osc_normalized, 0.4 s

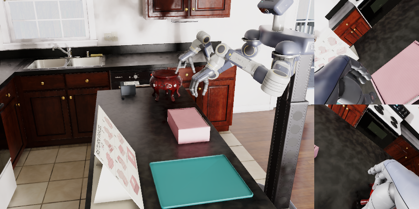R 500 -204 254, 0 0 -100, 100 0 0, 71, tips 16 -12 123, 15 103 125, 6 43 74, -10 40 66, -21 39 60. L 498 196 252, -2 0 -100, -100 0 2, 26, tips 15 -26 125, 21 -67 126, 4 -67 125, -12 -68 122, -27 -70 109. Base. Camera 827 1563 750, -8 -93 -37, -100 9 -2

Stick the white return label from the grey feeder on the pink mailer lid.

[0.002, 0.000, -0.001, 0.000, 0.000, 0.000, -0.48, 0.000, 0.000, 0.000, 0.000, 0.000, 0.000, 0.000, 0.000, 0.000, 0.000, 0.000, 0.000, 0.000, 0.000, 0.000, 0.002, 0.000, -0.001, 0.000, 0.000, 0.000, 0.46, 0.000, 0.000, 0.000, 0.000, 0.000, 0.000, 0.000, 0.000, 0.000, 0.000, 0.000, 0.000, 0.000, 0.000, 0.000, 0.188, -0.697, -0.046]
